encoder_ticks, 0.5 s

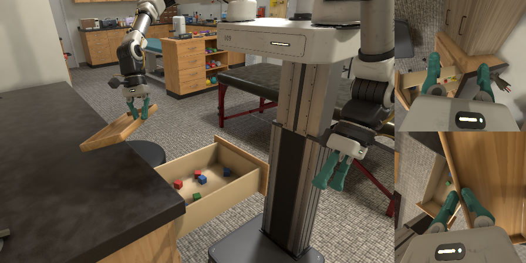R joints 63 87 58 105 105 -36 -15, 460 -173 1066, 16 42 -89, 69 -69 -21, 6. L joints 25 60 -18 135 -41 -51 -84, 301 340 1049, 50 0 -86, 86 0 50, 71. Torso joints 962. Camera 724 516 1370, -50 -73 -45, -81 58 -4
2766,3038,2706,3238,3243,1642,1882,6,2337,2733,1847,3583,1586,1473,1087,71,962

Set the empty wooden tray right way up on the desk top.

2633,3127,2710,2902,3212,1619,1688,0,2338,2734,1847,3583,1586,1472,1086,71,962
